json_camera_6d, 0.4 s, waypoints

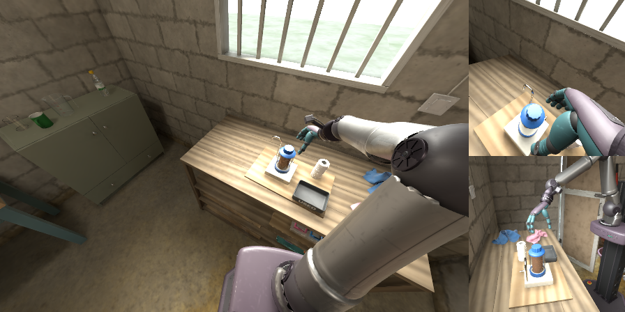R 302 -55 720, -30 58 76, 25 -72 65, 85, tips 15 -3 124, 21 97 125, 4 96 125, -12 98 122, -28 98 106. Base. Camera 796, 0 -66 -75
{"arm": {"position": [0.302, -0.055, 0.720], "rotation": [-0.918, -0.390, -0.070, 0.254, -0.715, 0.651], "gripper": 0.085, "thumb": [0.015, -0.003, 0.124], "index": [0.021, 0.097, 0.125], "middle": [0.004, 0.096, 0.125], "ring": [-0.012, 0.098, 0.122], "little": [-0.028, 0.098, 0.106]}, "base": [0.000, 0.000, 0.000]}

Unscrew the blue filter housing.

{"arm": {"position": [0.269, -0.084, 0.772], "rotation": [-0.967, -0.192, 0.168, 0.255, -0.722, 0.644], "gripper": 0.085, "thumb": [0.015, -0.003, 0.124], "index": [0.021, 0.097, 0.125], "middle": [0.004, 0.097, 0.125], "ring": [-0.012, 0.097, 0.122], "little": [-0.028, 0.098, 0.106]}, "base": [0.000, 0.000, 0.000]}
